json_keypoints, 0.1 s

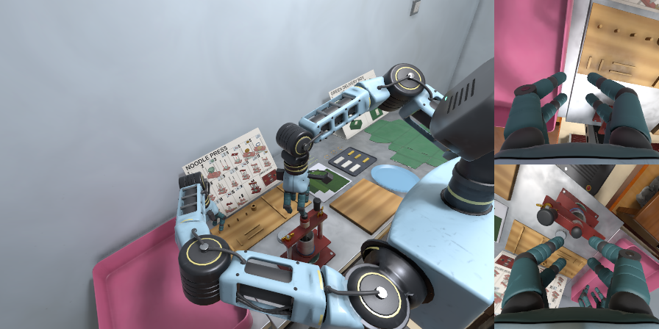R 356 113 306, -1 2 -100, -56 83 2, 34, tips 19 -25 131, 19 25 131, -19 25 131, -19 -25 131. L 564 330 176, 0 0 -100, 18 -98 0, 28, tips 18 22 131, 19 -22 131, -19 -23 131, -19 23 131. Base. Camera 11 429 832, 70 -37 -61, -57 -80 -17
{"right": {"points": [356.5, 110.8, 426.2, 370.6, 90.6, 305.7, 340.4, 135.2, 306.7], "thumb": [18.8, -25.2, 131.4], "index": [18.6, 24.9, 131.1], "middle": [-18.6, 24.7, 131.0], "ring": [-18.6, -24.6, 130.8]}, "left": {"points": [563.2, 330.2, 295.8, 568.0, 306.3, 175.9, 559.5, 353.8, 175.7], "thumb": [18.3, 22.4, 130.8], "index": [18.6, -22.1, 131.0], "middle": [-18.6, -22.6, 130.8], "ring": [-18.6, 22.5, 130.9]}, "base": [0.0, 0.0, 0.000]}

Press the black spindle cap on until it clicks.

{"right": {"points": [357.4, 110.7, 427.4, 371.5, 90.3, 306.9, 341.1, 135.3, 307.9], "thumb": [18.8, -25.4, 131.4], "index": [18.6, 25.0, 131.1], "middle": [-18.6, 25.2, 131.0], "ring": [-18.6, -25.0, 130.7]}, "left": {"points": [564.0, 330.2, 294.9, 568.8, 306.1, 174.9, 560.2, 353.9, 174.8], "thumb": [18.3, 21.9, 130.8], "index": [18.6, -22.0, 130.9], "middle": [-18.6, -22.4, 130.8], "ring": [-18.6, 23.0, 130.9]}, "base": [0.0, 0.1, 0.000]}
